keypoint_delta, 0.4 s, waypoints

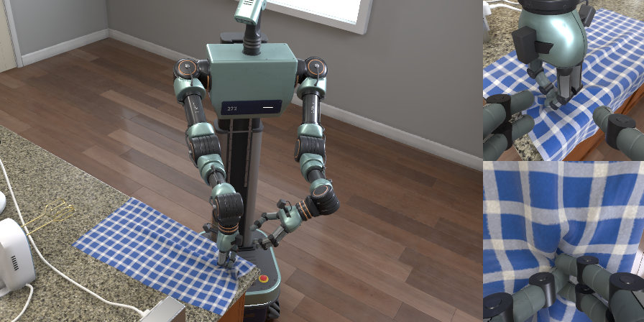R 16 1129 1088, 1 100 2, 43 -2 90, 0, tips 0 -4 145, 12 1 146, -12 0 146. L 104 1037 1122, -85 50 -17, -19 0 98, 50, tips 0 34 145, 12 -33 147, -12 -33 147. Camera 2061, 3 56 83, 100 -6 0

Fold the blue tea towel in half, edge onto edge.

R495504499501500502501499502t500509496i500493497m500493497 L500500500499501504500501495t500500500i500500500m500500500
